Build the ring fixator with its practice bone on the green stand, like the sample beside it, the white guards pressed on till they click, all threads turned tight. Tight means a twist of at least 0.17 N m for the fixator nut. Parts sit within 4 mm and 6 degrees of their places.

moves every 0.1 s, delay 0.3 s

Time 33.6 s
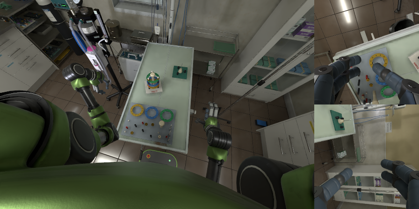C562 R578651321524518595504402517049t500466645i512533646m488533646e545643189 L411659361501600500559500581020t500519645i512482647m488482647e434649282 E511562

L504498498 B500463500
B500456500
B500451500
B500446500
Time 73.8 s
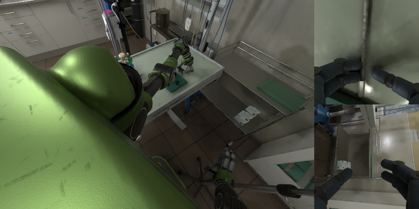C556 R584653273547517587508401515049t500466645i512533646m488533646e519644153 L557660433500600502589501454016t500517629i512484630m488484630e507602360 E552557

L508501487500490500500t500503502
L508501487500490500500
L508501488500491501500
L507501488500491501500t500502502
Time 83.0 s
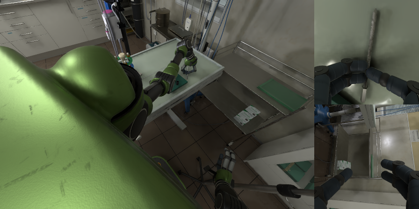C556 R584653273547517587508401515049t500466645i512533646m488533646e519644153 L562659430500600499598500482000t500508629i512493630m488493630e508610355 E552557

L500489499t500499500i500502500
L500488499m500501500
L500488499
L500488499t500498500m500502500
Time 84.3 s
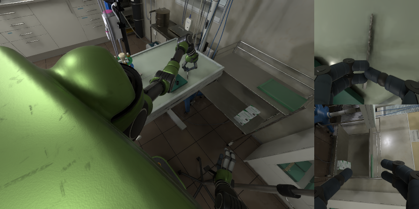C556 R584653273547517587508401515049t500466645i512533646m488533646e519644153 L562652429500600499598500482000t500506629i512495630m488495630e508609355 E552557

L498502479
L498502480
L497504481
L498505484
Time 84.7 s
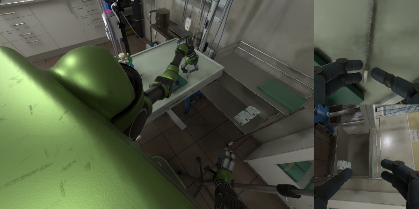C556 R584653273547517587508401515049t500466645i512533646m488533646e519644153 L561653424500600499598500482015t500517629i512485630m488484630e507616351 E552557

L498507490
L499509494
L500510497501501500500
L500510498
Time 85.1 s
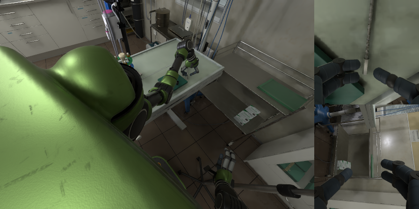C556 R584653273547517587508401515049t500466645i512533646m488533646e519644153 L561655417500600500598500482020t500519629i512482630m488482630e506623346 E552557

L500509499
L499509499
L499508498
Lm500498502
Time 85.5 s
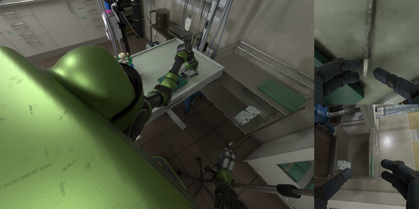C556 R584653273547517587508401515049t500466645i512533646m488533646e519644153 L561657417500600500598500481020t500519629i512482630m488483630e506624345 E552557

L498503498m500496502
hold
Lm500496502
Lm500495502
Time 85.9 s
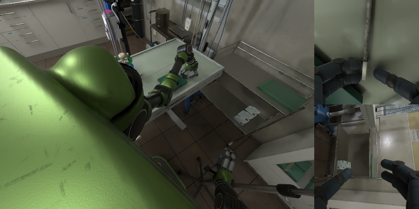C556 R584653273547517587509401515049t500466645i512533646m488533646e519644153 L561659417499600500598501481019t500519629i512482630m488485629e506624345 E552557

hold
Lm500495502
hold
Lm500495502
Lm500495502
Lt500500501
hold
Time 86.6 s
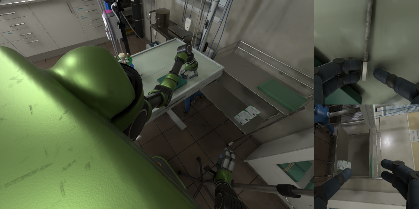C556 R584653273547517587508401515049t500466645i512533646m488533646e519644153 L561660417499600500598501481020t500519629i512482630m488483631e506624345 E552557

Lt500496501i500505501m500504501
Lt500495500i500505500m500505499
Lt500495500i500505500m500506499
L499500499t500495500i500505500m500507499
Lt500496501i500505500
Lt500496501i500505500m500505500
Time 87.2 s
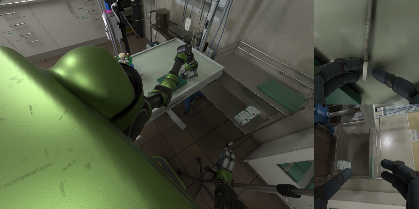C556 R584653273547517587508401515049t500466645i512533646m488533646e519644153 L561660417500600500598500481013t500515629i512486631m488484631e506625345 E552557

Lt500500499i500501499m500501499
Lt500498498i500502498m500502498
Lt500497497i500502498
L500499499499500500500m500502499
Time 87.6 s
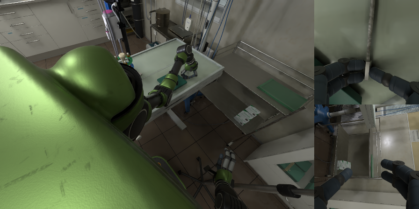C556 R584653274547517587508401515049t500466645i512533646m488533646e519644153 L561660417500600500598500481006t500512630i512489631m488489631e506625345 E552557

L500497499
L500496499498500500500t500497499
L499495499497500500500
L499494499496500501500i500502499
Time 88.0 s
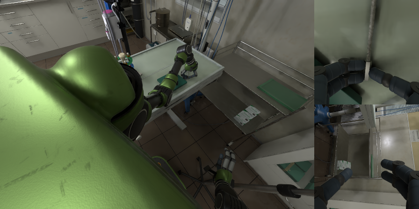C556 R584653273547517587508401515049t500466645i512533646m488533646e519644153 L561660417500600500598500481005t500512628i512489630m488489630e506624345 E552557

L499493500496500501500m500502499
L500492500495500501500
L500491500494500501500
L500490500493500501500i500503499
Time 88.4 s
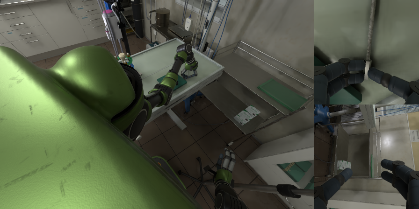C556 R584653273547517587508401515049t500466645i512533646m488533646e519644153 L561659416499600497598500481004t500510628i512490630m488490630e506623346 E552557

L500490501493500501500
L500491501493500501500
L500492500494500501500
L500493500496500501500
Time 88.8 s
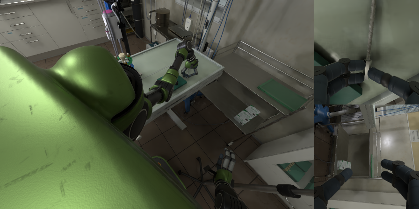C556 R584653273547517587508401515049t500466645i512533646m488533646e519644153 L561656417498599490598500481004t500510628i512490630m488490630e507618350 E552557

L500495499497500501500
L500496500
hold
hold
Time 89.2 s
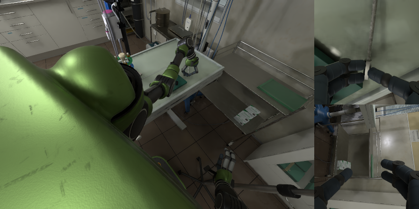C556 R584653273547517587508401515049t500466645i512533646m488533646e519644153 L561654417497598482598500481003t500510628i512490630m488490630e508613353 E552557

hold
hold
L499499498
L497499495
L494499491500502500500
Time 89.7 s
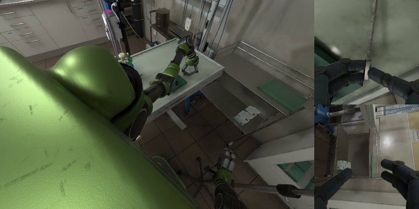C556 R584653273547517587508401515049t500466645i512533646m488533646e519644153 L561653417496598481598500481003t500510628i512490630m488490630e509611354 E552557

L493499488
L492499487500503500500
L492499487500503500500
L492499487499503500500
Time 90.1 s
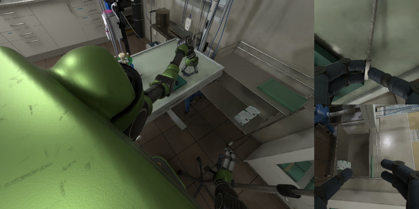C556 R584653273547517587508401515049t500466645i512533646m488533646e519644153 L559653415496598481598500480003t500510628i512490630m488490630e508614353 E552557

L492499487499503500500
L492499487499503500500
L492499487500503500500
L492499486500503500500
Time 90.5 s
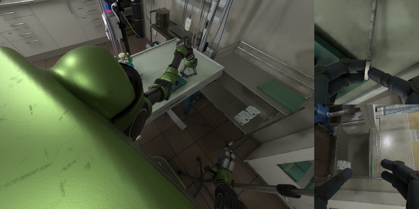C556 R584653273547517587508401515049t500466645i512533646m488533646e519644153 L557653411495598481597500477003t500510628i512490630m488490630e506618351 E552557

L492499487500503500500
L492499487499503500500
L492499487500503500500
L492499488500503500500
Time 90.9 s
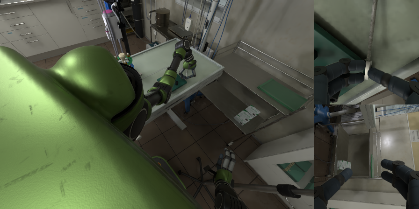C556 R584653273547517587508401515049t500466645i512533646m488533646e519644153 L554653407495598481596500473003t500510628i512490630m488490630e505622348 E552557

L494501491501503500500
L497502495502502499500
L499503497503501499500
L500503498503500499500
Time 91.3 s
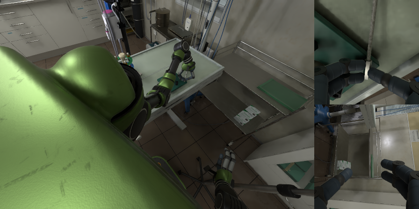C556 R584653273547517587508401515049t500466645i512533646m488533646e519644153 L551653403494598481595500470003t500510628i512490630m488490630e503625345 E552557

hold
Lt500499500i500502499
L500500499501500500500i500501500m500501500
Lt500501500i500499500m500499500
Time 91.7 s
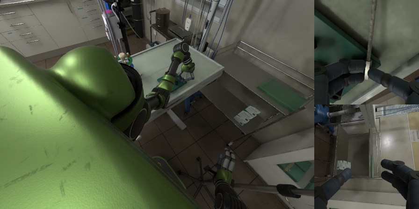C556 R584653274547517587508401515049t500466645i512533646m488533646e519644153 L551654403495599484595500468003t500510628i512490630m488490630e502628343 E552557

Lt500502500i500497500m500498500
L499500499t500504500i500496500m500496500
Lt500505500i500495500m500495500
Lt500506500i500494500m500495500
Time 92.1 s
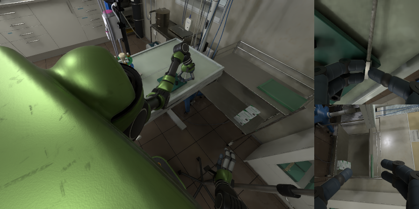C556 R584653274547517587508401515049t500466645i512533646m488533646e519644153 L551654403495599485595500468005t500511628i512489630m488489631e502628343 E552557

Lt500504501m500496500
Lt500503501
hold
hold
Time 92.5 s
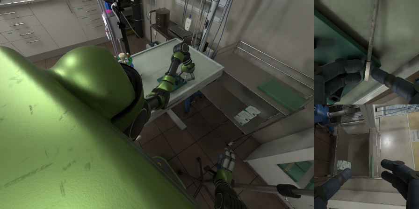C556 R584653273547517587508401515049t500466645i512533646m488533646e519644153 L551655403495599485595500468015t500516628i512484630m488484631e502628343 E552557

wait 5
L500498499
L500493499
L500487500
L501482503
L502481507
L505481516
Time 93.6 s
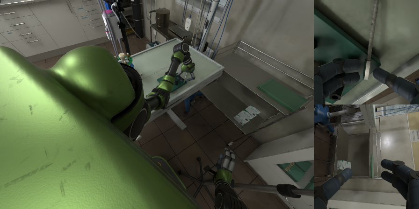C556 R584653273547517587508401515049t500466645i512533646m488533646e519644153 L551654403495599485595500469019t500518629i512482630m488483631e502628343 E552557

L508482523
L509483528
L509484529
L508485527
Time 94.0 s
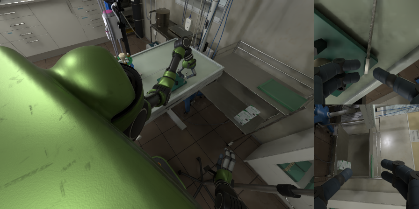C556 R584653273547517587508401515049t500466645i512533646m488533646e519644153 L552647406495599485595500468019t500518629i512482630m488483631e504624346 E552557

L508486524
L505490515
hold
hold
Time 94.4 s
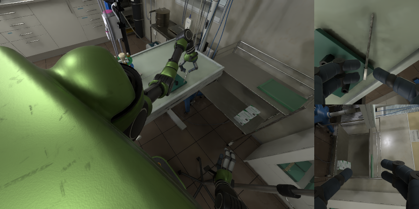C556 R584653273547517587508401515049t500466645i512533646m488533646e519644153 L556642417495599484595500468019t500518629i512482630m488483631e507610356 E552557

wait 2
Lt500507507i500494507m500493506
Lt500525516i500477516m500476515
Lt500544517i500457517m500456517
Lt500546510i500451509m500451510
